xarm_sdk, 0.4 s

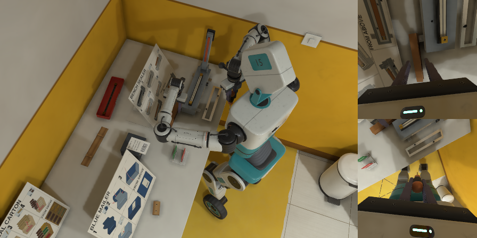R 225 -9 298, -9 -5 -100, -15 -99 6, 29. L 478 158 60, 0 0 -100, -89 -46 0, 49. Base. Camera -258 925 1788, 33 -37 -87, -69 -72 4
right.set_servo_cartesian([224.9, -8.9, 298.1, 176.4, 4.4, -8.7])
right.set_gripper_position(190)
left.set_servo_cartesian([478.4, 157.7, 60.0, -179.9, -0.1, -62.7])
left.set_gripper_position(326)
base.move(0.0, 0.0, 0.0)

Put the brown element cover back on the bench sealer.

right.set_servo_cartesian([225.1, -9.1, 298.3, 176.4, 4.4, -8.7])
right.set_gripper_position(1)
left.set_servo_cartesian([478.0, 161.7, 22.3, -179.9, -0.1, -62.7])
